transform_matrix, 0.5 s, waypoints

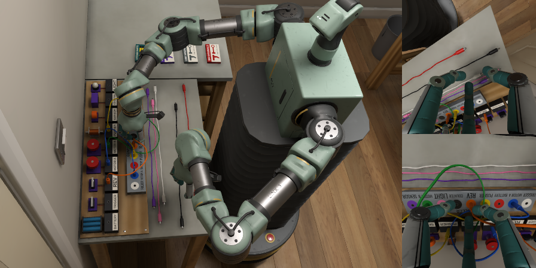R 538 -4 87, -4 3 -100, 50 87 1, 29, tips 0 -37 146, 13 8 146, -13 7 147. L 380 196 116, -1 4 -100, 0 100 4, 30, tips 0 37 147, 13 -8 147, -13 -8 147. Base. Camera 534 718 1297, -16 -51 -85, -99 10 12
right matrix: -0.867 0.496 -0.038 0.538 0.495 0.868 0.033 -0.004 0.049 0.010 -0.999 0.087; gripper: 0.029; thumb: 0.000 -0.037 0.146; index: 0.013 0.008 0.146; middle: -0.013 0.007 0.147
left matrix: -1.000 -0.004 -0.010 0.380 -0.004 0.999 0.045 0.196 0.010 0.045 -0.999 0.116; gripper: 0.030; thumb: 0.000 0.037 0.147; index: 0.013 -0.008 0.147; middle: -0.013 -0.008 0.147
base: 0.000 0.000 0.000

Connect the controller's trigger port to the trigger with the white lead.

right matrix: -0.872 0.489 -0.027 0.528 0.489 0.872 0.015 -0.020 0.031 0.000 -1.000 0.125; gripper: 0.030; middle: -0.014 0.008 0.147
left matrix: -1.000 -0.004 -0.010 0.380 -0.004 0.999 0.044 0.196 0.010 0.044 -0.999 0.116; gripper: 0.029; index: 0.014 -0.008 0.147; middle: -0.014 -0.008 0.147
